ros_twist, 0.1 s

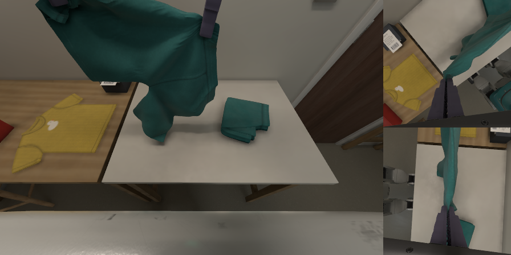R 463 -30 1188, 2 17 -98, 100 -9 0, 3. L 452 232 1238, 0 0 -100, -50 -87 0, 3. Base. Head 0 54. Camera 143 0 1291, 58 0 -81, 0 -100 0

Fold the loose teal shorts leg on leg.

right_twist: {linear: {x: -0.070, y: 0.011, z: 0.047}, angular: {x: 0.00, y: -0.09, z: 0.07}}
right_gripper: {position: 0.000}
left_twist: {linear: {x: -0.069, y: 0.028, z: -0.003}, angular: {x: 0.00, y: -0.09, z: 0.01}}
left_gripper: {position: 0.000}
cmd_vel: {linear: {x: 0.000, y: 0.000}, angular: {z: 0.00}}
head: {pan: 0.00, tilt: 0.00}
